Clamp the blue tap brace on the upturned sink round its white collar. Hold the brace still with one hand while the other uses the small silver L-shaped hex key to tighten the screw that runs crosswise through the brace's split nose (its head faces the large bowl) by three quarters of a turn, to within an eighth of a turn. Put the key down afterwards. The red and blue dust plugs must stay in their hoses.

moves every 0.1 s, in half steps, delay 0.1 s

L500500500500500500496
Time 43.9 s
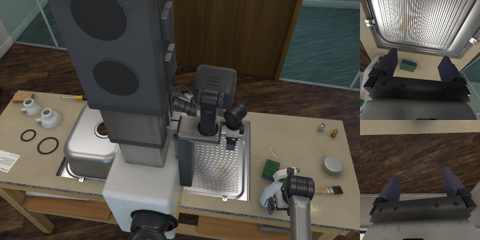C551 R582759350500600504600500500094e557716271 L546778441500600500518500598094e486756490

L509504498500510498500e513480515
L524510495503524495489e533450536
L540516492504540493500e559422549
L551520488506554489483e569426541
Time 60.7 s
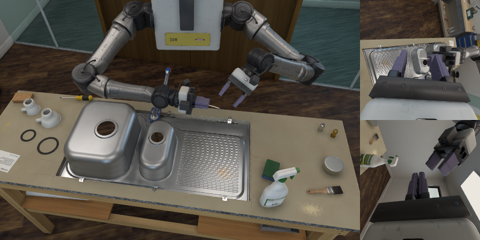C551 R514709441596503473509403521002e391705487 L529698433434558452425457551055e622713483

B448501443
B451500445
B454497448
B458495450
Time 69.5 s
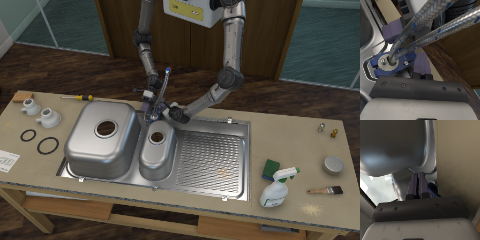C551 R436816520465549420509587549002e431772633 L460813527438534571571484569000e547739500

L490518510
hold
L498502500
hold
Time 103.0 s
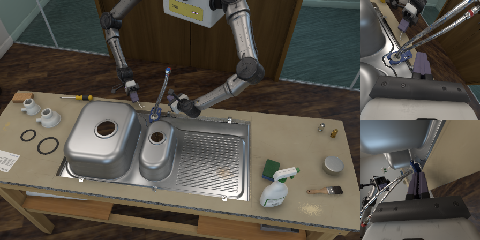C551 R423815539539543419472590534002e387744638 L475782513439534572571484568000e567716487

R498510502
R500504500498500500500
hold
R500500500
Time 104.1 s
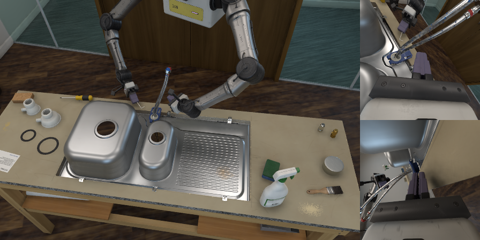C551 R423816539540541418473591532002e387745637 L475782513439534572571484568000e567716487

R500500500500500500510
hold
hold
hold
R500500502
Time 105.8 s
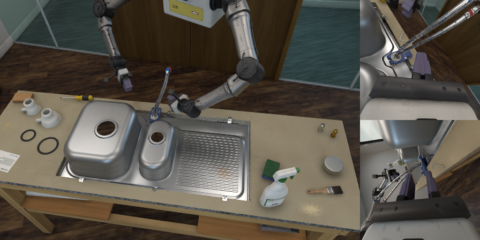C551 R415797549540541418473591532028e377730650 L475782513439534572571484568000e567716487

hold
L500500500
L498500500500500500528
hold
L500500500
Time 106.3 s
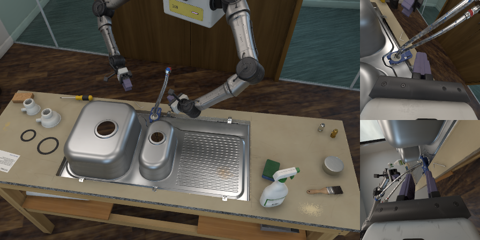C551 R415797549540541418473591532028e377730650 L474782513439534572571484568000e566716487

hold
hold
hold
hold
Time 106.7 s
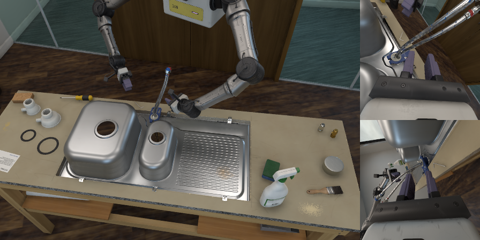C551 R415797549540541418473591532028e377730650 L475782513439534572571484568028e566716487

hold
hold
hold
hold
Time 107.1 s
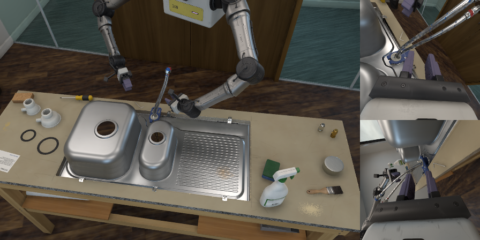C551 R415797549540541418473591532028e377730650 L475782513439534572571484568028e566716487

hold
hold
hold
hold
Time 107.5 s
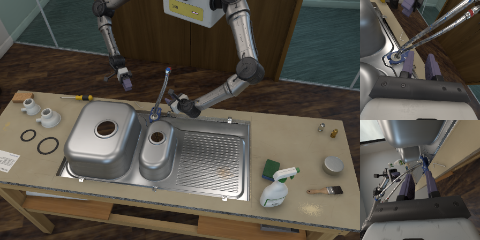C551 R415797549540541418473591532028e377730650 L475782513439534572571484568028e566716487

done
